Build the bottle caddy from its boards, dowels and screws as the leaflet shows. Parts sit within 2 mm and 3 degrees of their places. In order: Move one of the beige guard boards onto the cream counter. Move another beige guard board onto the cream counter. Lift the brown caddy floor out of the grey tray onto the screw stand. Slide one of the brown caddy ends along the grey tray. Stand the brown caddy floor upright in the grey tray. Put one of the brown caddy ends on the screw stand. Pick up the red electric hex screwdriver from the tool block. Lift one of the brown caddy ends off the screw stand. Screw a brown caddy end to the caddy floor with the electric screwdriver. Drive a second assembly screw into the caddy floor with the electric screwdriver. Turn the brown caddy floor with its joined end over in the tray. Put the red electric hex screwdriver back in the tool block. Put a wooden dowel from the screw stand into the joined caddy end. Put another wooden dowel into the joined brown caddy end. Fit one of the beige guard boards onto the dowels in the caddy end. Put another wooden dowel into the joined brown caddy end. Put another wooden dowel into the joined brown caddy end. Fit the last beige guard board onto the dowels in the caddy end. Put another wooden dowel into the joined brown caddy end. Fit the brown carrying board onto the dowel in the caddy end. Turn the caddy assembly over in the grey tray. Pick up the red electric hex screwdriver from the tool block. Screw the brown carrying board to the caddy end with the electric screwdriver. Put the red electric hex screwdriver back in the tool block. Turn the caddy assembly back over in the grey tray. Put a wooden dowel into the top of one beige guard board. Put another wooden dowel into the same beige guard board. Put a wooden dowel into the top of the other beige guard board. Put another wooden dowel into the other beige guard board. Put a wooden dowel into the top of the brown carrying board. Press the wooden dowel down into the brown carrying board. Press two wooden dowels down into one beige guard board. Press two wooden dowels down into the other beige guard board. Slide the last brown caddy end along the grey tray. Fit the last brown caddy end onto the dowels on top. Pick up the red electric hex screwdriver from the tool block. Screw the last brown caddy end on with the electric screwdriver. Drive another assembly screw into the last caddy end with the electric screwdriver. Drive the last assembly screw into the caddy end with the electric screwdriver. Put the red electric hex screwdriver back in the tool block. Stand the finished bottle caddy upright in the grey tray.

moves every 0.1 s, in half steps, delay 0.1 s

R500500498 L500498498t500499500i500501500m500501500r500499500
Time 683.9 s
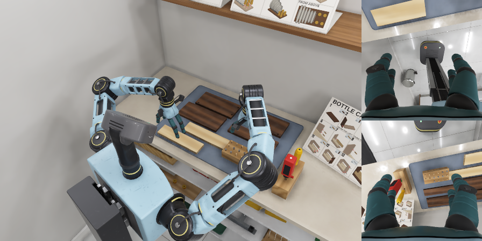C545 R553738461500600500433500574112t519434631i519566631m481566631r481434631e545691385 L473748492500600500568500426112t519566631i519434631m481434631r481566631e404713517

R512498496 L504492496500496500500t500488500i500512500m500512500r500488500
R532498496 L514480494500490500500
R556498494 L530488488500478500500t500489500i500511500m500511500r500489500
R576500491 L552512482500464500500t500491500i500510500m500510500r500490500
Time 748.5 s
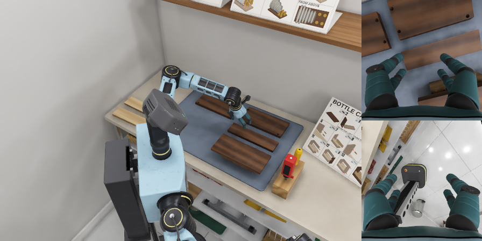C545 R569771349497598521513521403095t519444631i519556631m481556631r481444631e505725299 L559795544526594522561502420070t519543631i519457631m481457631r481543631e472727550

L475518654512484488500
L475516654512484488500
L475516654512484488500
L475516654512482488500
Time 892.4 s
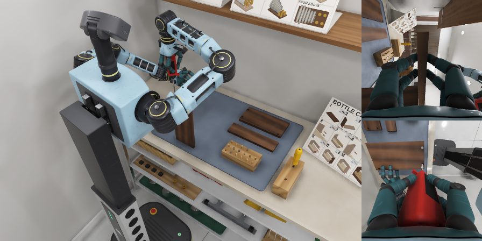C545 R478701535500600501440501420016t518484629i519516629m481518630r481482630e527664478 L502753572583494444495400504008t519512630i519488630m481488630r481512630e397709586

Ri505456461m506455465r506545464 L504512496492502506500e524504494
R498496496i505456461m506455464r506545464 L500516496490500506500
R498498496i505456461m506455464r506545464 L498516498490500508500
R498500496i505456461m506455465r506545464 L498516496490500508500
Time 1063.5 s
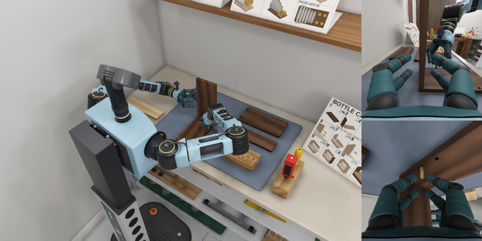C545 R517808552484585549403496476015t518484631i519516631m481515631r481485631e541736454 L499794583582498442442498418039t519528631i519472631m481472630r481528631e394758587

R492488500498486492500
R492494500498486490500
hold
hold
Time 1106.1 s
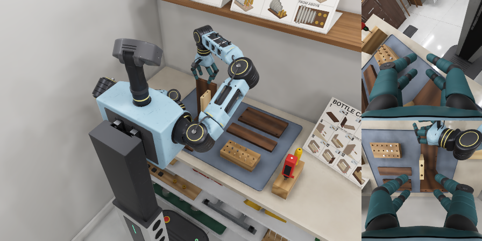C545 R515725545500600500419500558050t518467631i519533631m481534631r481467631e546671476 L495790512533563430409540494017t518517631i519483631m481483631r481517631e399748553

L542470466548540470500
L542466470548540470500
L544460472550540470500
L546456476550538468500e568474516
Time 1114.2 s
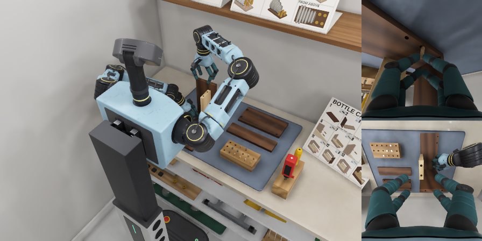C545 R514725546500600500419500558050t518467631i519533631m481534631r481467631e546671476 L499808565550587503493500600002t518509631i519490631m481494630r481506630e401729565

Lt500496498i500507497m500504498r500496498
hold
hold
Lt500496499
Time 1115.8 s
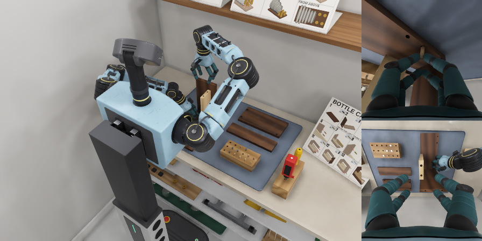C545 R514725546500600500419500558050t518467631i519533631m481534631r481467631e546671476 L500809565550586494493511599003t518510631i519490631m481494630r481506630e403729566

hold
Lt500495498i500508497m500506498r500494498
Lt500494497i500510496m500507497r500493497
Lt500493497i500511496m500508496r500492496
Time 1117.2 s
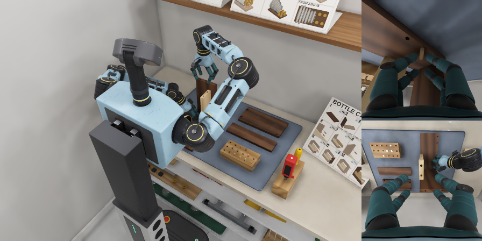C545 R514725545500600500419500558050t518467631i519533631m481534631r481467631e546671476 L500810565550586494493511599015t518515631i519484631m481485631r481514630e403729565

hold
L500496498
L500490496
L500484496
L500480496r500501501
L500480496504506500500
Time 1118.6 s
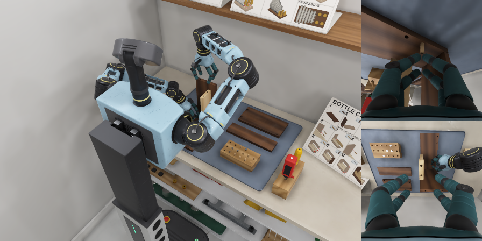C545 R514725546500600500419500558050t518467631i519533631m481534631r481467631e546671476 L500806564549587494511500599000t518508631i519492631m481490631r481509631e403727566

L498518496m500504501
L498520496t500498499i500505498m500504499r500496498
L500522496t500495497i500509495m500507496r500491495
L500526498
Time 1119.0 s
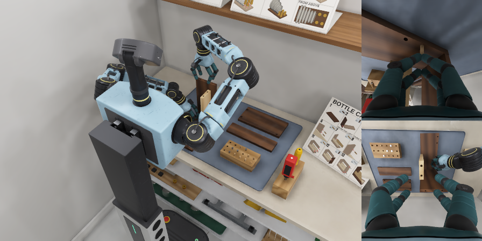C545 R514725545500600500419500558050t518467631i519533631m481534631r481467631e546671476 L500808564549587494512500599000t518505631i519493632m481493632r481506632e403728566

L500528498r500492496
L498522498
L496508498
L494494498t502497499i500511495m500509496r500491495
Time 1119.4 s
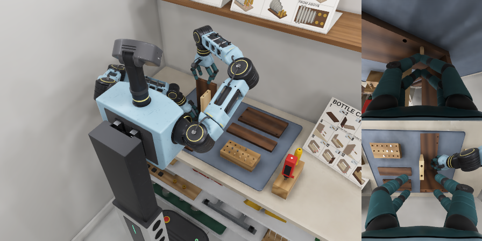C545 R514725545500600500419500558050t518467631i519533631m481534631r481467631e546672476 L501810564549587495512500599000t517503629i519494631m481493631r481505631e404729566

L492480498t502496499i500512495m500510495r500490495
L494476498t502495498i500513494m500512495r500489494
L496480498t501496498i500511495m500510495r500491495
Lt500495498i500512495r500490495
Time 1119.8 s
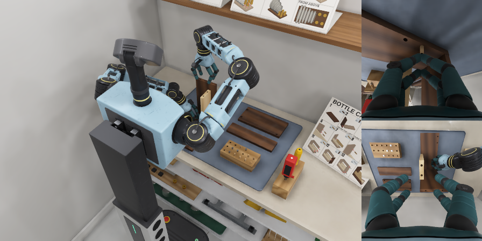C545 R515725546500600500419500558050t518467631i519533631m481534631r481467631e546672476 L500808564549587494511500599000t518504630i519494631m481493630r481504630e403728566

Lt500494497i500513493m500511494r500489494
Lt500493497i500514493m500511495
hold
L498496496i500514493
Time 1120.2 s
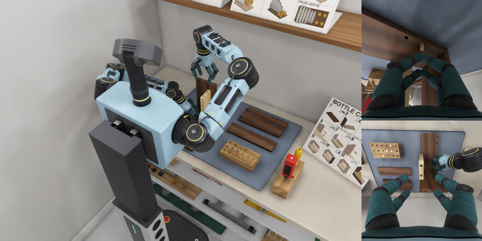C545 R514725545500600500419500558050t518467631i519533631m481534631r481467631e546671476 L500806564549587494512500599000t518504630i519494631m481493630r481504630e402728566

L492482486498502498500t500498499i500508496m500506497r500494497
L484466472496504496500t500506500i500498498m500497499r500505499
L474458448494510492500t500512501i500490500m500490501r500512501e462478502
L465458426490514490500t500512501i500489500m500490501r500512501
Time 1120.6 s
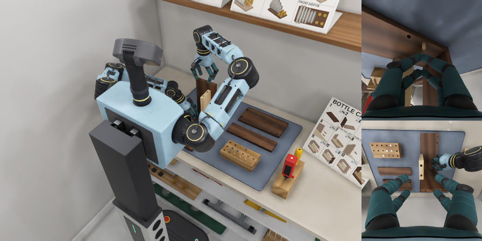C545 R514725546500600500419500558050t518467631i519533631m481534631r481467631e546671476 L499804562550586493512501599000t518506630i519493631m481492630r481505630e400727566

L463460400488518490500
L471460380484518492500
L485464364484520496500t501500500i500499500m500499500
L499468356484520500500
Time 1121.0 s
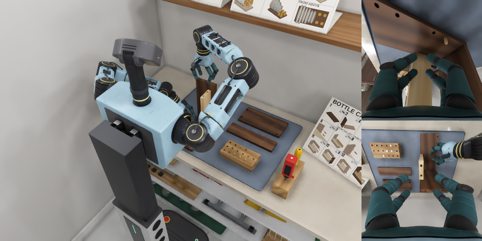C545 R514725546500600500419500558050t518467631i519533631m481534631r481467631e546671476 L493797548554583484521506598018t518518631i519483631m481483631r481517631e393724566

L515472354486518502500t500499500
L529472356488516504500
L545472360
L563474370494504502500
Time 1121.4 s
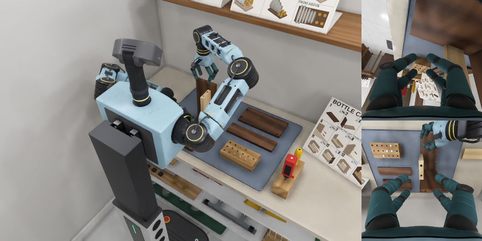C545 R514725546500600500419500558050t518467631i519533631m481534631r481467631e546672476 L495792523551581472531514594018t519517631i519483631m481483631r481517631e398727566

L589482393500494500500
L611494419504486498500
L630508451510476498500
L638520473512470498500
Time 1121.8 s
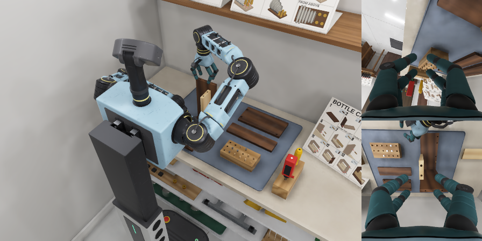C545 R514725545500600500419500558050t518467631i519533631m481534631r481467631e546671476 L508789504550582471530515594017t518517631i519483631m481483631r481517631e418735562

L638528485514464498500
L634530487516462500500
L620528481516462504500
L604526473514462506500
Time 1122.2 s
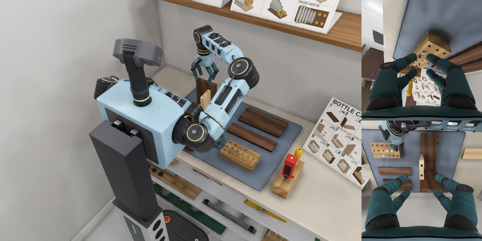C545 R515725545500600500419500558050t518467631i519533631m481534631r481467631e546671476 L532793501554583487512508599017t518517631i519483631m481483631r481517631e440741551

L582524469510466506500
L562524470508472506500
L536526480506480504500
L516526490
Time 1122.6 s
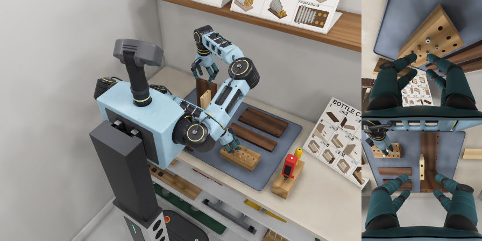C545 R515725545500600500419500558050t518467631i519533631m481534631r481467631e546671476 L548798497551586502492502600017t518517631i519483631m481483631r481517631e455742535

L502520498
hold
hold
hold
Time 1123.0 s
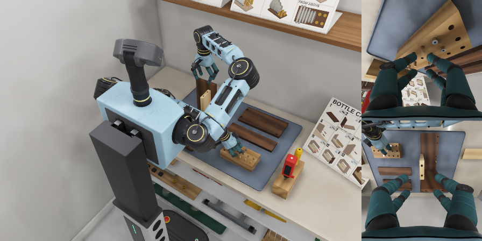C545 R515725545500600500419500558050t518467631i519533631m481534631r481467631e546671476 L551801495550586506487500599017t518517631i519483631m481483631r481517631e458743531

hold
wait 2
L496500502
hold
hold
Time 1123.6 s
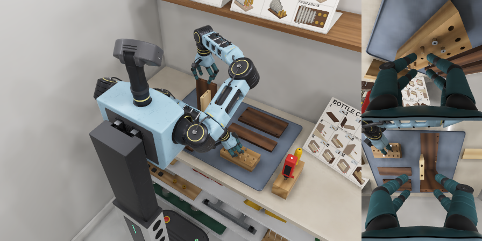C545 R515725545500600500419500558050t518467631i519533631m481534631r481467631e546671476 L551802495550586506487500599017t518517631i519483631m481483631r481517631e458743531

hold
L496506500500500502500
L496512500
L496518500
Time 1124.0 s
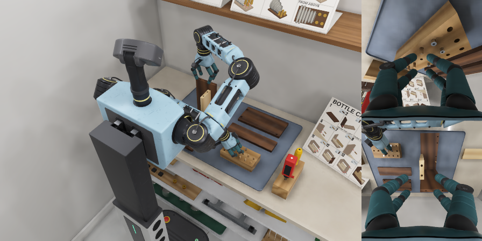C545 R515725545500600500419500558050t518467631i519533631m481534631r481467631e546671476 L550802496550587506487500599017t518517631i519483631m481483631r481517631e458743531

L496518500t500495500i500505500m500505500r500495500
hold
Lt500495500i500505500r500495500
L498502500502500500500t500495500i500505500m500505500r500495500
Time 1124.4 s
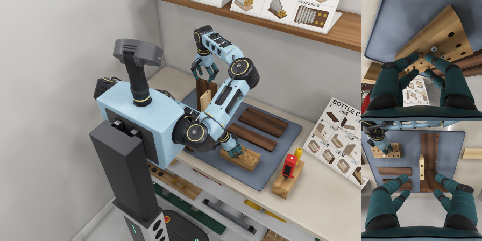C545 R515725545500600500419500558050t518467631i519533631m481534631r481467631e546671476 L550805496549587506487500599010t518513631i519486631m481487631r481514631e458744530

L498502500t500495500i500505500m500505500r500495500
Lt500495500i500505500m500505500r500495500
Lt500500499i500501500m500505500r500495500
Lm500505500r500495500
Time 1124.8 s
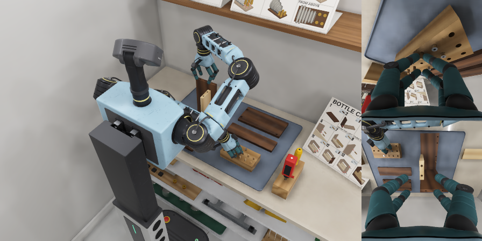C545 R515725545500600500419500558050t518467631i519533631m481534631r481467631e546671476 L550805495549587507487500599004t518509632i519488632m481492631r481508631e458744530

Lt500495498i500506497m500503498r500496498
Lt500491498i500511496m500507496r500492496
Lt500489496i500515493m500511493r500488493
Li500515494m500511494
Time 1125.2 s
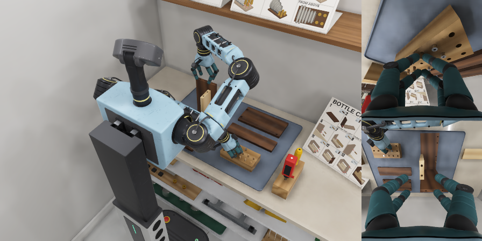C545 R515725545500600500419500558050t518467631i519533631m481534631r481467631e546672476 L550805496549587507487500599003t518508631i519489631m481494630r481506631e458744530

L498500502
L498492502t500492497e504490506
L498482500
L498470500t500494497i500513495m500508496r500492496
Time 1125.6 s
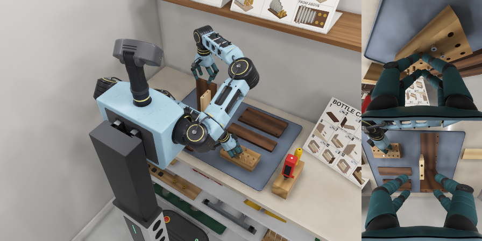C545 R515725545500600500419500558050t518467631i519533631m481534631r481467631e546672476 L550804496549587507487500599002t518507631i519489631m481494630r481505630e458743530

L494464498t500496498i500509497m500505498r500496498
L476466494i500508497m500503499r500497499
L450474488
L424480485500502500500m500504498r500495498
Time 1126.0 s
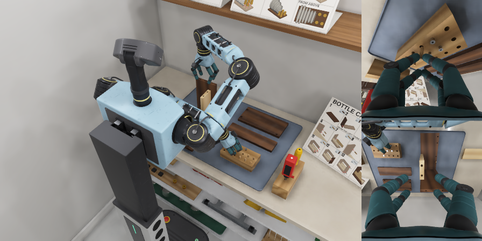C545 R515725545500600500419500558050t518467631i519533631m481534631r481467631e546671476 L548799495549587507487500599003t518508631i519489631m481494630r481506630e458742532

L404482483t500494498i500510496m500506498r500494497
L386480493i500511496m500507497r500493497
L374480511500502502500t500493497i500513495m500508496r500492496
L374486541500502502500t500492496i500514494m500509495r500490495
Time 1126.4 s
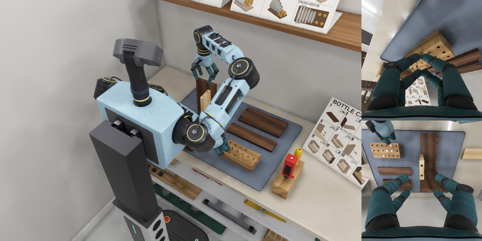C545 R515725545500600500419500558050t518467631i519533631m481534631r481467631e546671476 L532795493550586506488500599003t518508631i519489631m481494630r481506630e450744540

L381492571500504502500t500491496i500515494m500510495r500489495
L389496593i500515493m500510495
L395498605
L397500611500502502500
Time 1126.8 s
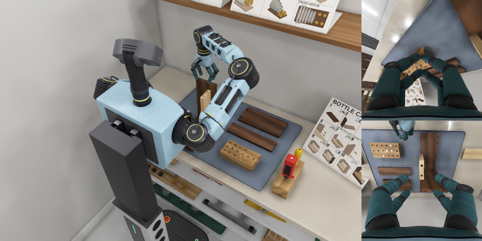C545 R515725545500600500419500558050t518467631i519533631m481534631r481467631e546671476 L512794505550587505490500599002t518508631i519489631m481494630r481506630e432743553

L403502613e362444555
L417508621500502502500
L435516626500502502500
L463524632
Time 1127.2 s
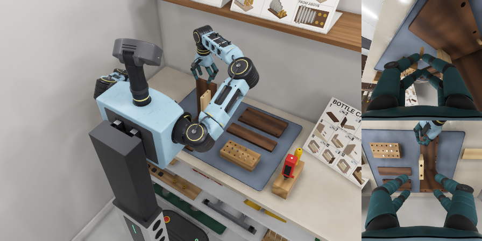C545 R514725545500600500419500558050t518467631i519533631m481534631r481467631e546671476 L496794525549587504491500600002t518508631i519490631m481494630r481506630e409735563

L485530630500502500500t500494498i500511496m500506498r500493497
L501530622t500496499i500507497m500503499r500497499
L505528606502502500500
L505530584t500495498i500509496m500505498r500495498
